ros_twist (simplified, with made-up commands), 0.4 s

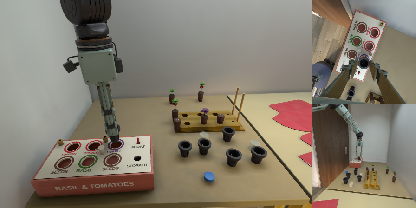R 758 -571 165, -1 0 -100, 26 -97 -1, 47. Base. Camera 606 -108 487, 1 -88 -48, -100 1 -4

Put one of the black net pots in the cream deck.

twist: {linear: {x: 0.000, y: 0.000, z: -0.013}, angular: {x: -0.01, y: -0.01, z: -0.01}}
gripper: {position: 0.044}
cmd_vel: {linear: {x: 0.000, y: 0.000}, angular: {z: 0.000}}
